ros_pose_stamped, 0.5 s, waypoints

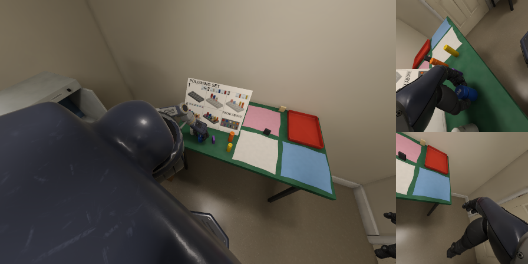R 461 -239 310, 0 0 -100, 100 0 0, 96, tips 15 -12 123, 21 106 124, 4 106 125, -13 107 122, -28 104 102. L 400 442 43, 12 7 -99, -50 86 0, 27, tips 15 -25 125, 24 -67 126, 6 -66 125, -10 -42 56, -22 -42 51. Base. Head 52 52. Camera 79 60 738, 38 48 -79, 79 -62 0
right_pose: {position: {x: 0.4607, y: -0.2389, z: 0.3097}, orientation: {x: -0.707, y: -0.707, z: 0.001, w: 0.001}}
right_gripper: {position: 0.0960}
right_thumb: {thumb_x: 0.0149, thumb_y: -0.0120, thumb_z: 0.1231}
right_index: {index_x: 0.0211, index_y: 0.1056, index_z: 0.1242}
right_middle: {middle_x: 0.0039, middle_y: 0.1063, middle_z: 0.1253}
right_ring: {ring_x: -0.0125, ring_y: 0.1067, ring_z: 0.1216}
right_little: {little_x: -0.0282, little_y: 0.1044, little_z: 0.1022}
left_pose: {position: {x: 0.3997, y: 0.4420, z: 0.0431}, orientation: {x: -0.260, y: 0.963, z: 0.018, w: 0.068}}
left_gripper: {position: 0.0268}
left_thumb: {thumb_x: 0.0151, thumb_y: -0.0246, thumb_z: 0.1245}
left_index: {index_x: 0.0238, index_y: -0.0667, index_z: 0.1256}
left_middle: {middle_x: 0.0059, middle_y: -0.0660, middle_z: 0.1249}
left_ring: {ring_x: -0.0099, ring_y: -0.0421, ring_z: 0.0564}
left_little: {little_x: -0.0218, little_y: -0.0416, little_z: 0.0515}
base: {forward: 0.0000, left: 0.0000, turn_left: 0.000}
head: {pan: 0.906, tilt: 0.909}

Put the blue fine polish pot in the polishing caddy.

right_pose: {position: {x: 0.4609, y: -0.2390, z: 0.3097}, orientation: {x: -0.707, y: -0.707, z: 0.000, w: 0.001}}
left_pose: {position: {x: 0.4000, y: 0.4425, z: 0.0523}, orientation: {x: -0.260, y: 0.963, z: 0.018, w: 0.068}}
left_gripper: {position: 0.0118}
left_thumb: {thumb_x: 0.0171, thumb_y: -0.0426, thumb_z: 0.1195}
left_index: {index_x: 0.0222, index_y: -0.0563, index_z: 0.1227}
left_middle: {middle_x: 0.0059, middle_y: -0.0592, middle_z: 0.1229}
left_ring: {ring_x: -0.0100, ring_y: -0.0420, ring_z: 0.0564}
left_little: {little_x: -0.0213, little_y: -0.0415, little_z: 0.0516}
